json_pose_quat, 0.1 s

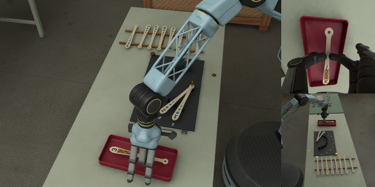R 814 312 36, 2 12 -99, 36 92 12, 5, tips 0 -16 158, 30 95 177, 0 12 161, -30 106 171. Camera 855 937 1008, -3 -70 -71, -100 8 -4
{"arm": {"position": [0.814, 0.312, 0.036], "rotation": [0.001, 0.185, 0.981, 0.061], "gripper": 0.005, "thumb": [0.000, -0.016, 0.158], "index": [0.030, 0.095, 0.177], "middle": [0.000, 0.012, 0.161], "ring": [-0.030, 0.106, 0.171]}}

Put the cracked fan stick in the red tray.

{"arm": {"position": [0.814, 0.311, 0.034], "gripper": 0.000, "thumb": [0.000, -0.013, 0.156], "index": [0.030, 0.095, 0.176], "middle": [0.000, 0.003, 0.156], "ring": [-0.030, 0.107, 0.171]}}
